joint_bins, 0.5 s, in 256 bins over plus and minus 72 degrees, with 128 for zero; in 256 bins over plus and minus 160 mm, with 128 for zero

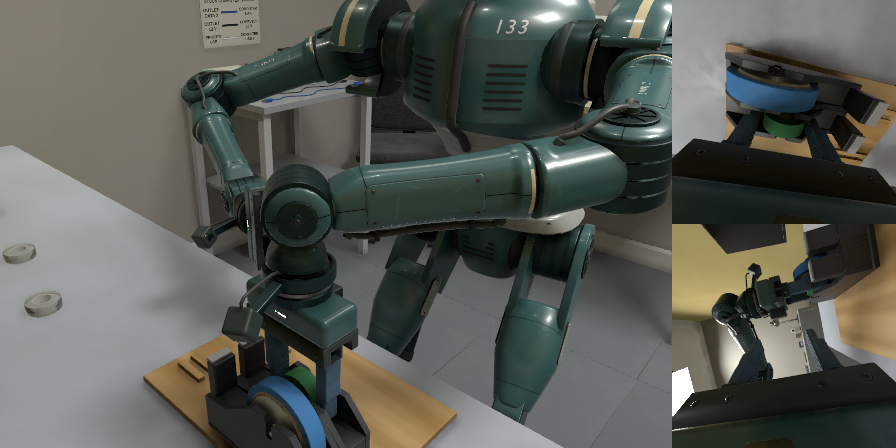R joints 57 57 -90 114 -114 -18 -94, 459 -55 156, 49 87 1, 0 1 -100, 60. L joints 82 10 -90 60 -96 84 -137, 565 51 73, 0 0 -100, -12 -99 0, 60. Torso joints 329. Base. Camera 902 349 466, -73 -55 -41, -60 80 0

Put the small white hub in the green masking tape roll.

128 128 128 128 128 128 128 138 133 129 130 131 131 133 129 140 128 128 128 128
